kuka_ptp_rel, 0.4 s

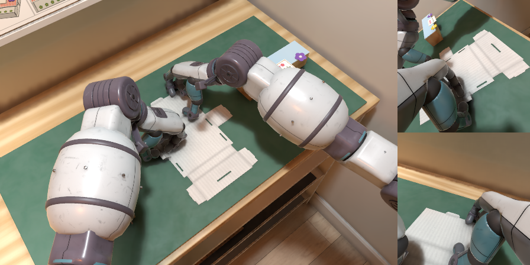R joints 39 13 -17 82 25 -60 23, 810 -112 810, 4 34 -94, 100 -3 3, 34, tips 30 17 133, 25 89 135, 9 54 93. L joints 60 20 -54 76 65 -79 -51, 708 16 818, 1 22 -97, 0 97 22, 5, tips 24 -39 133, 27 -74 134, 8 -54 84. Torso joints 537. Base. Camera 301 190 1579, 44 -31 -84, -61 -79 -2

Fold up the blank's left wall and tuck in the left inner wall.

R: PTP_REL {A1 -0.02, A2 -0.02, A3 -0.02, A4 0.10, A5 -0.09, A6 -0.05, A7 0.06}
R: GRIP(38.4)
L: PTP_REL {A1 -1.69, A2 1.22, A3 2.49, A4 0.34, A5 3.19, A6 2.01, A7 -3.01}
L: GRIP(6.3)
L: SET_thumb({thumb_x 0.0, thumb_y 4.7, thumb_z 1.3})
L: SET_index({index_x 0.0, index_y -1.7, index_z 0.1})
